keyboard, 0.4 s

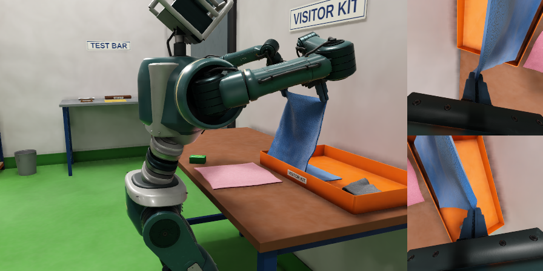R 424 113 1206, 39 87 30, 86 -46 21, 2. L 345 116 1452, 39 87 29, -87 45 -19, 3. Base. Camera 434, 0 20 98, 100 1 0

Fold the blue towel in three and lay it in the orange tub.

R> d54 f52 w19 i1 e1 l2 x2 L> d54 f52 w19 i1 l3 x3
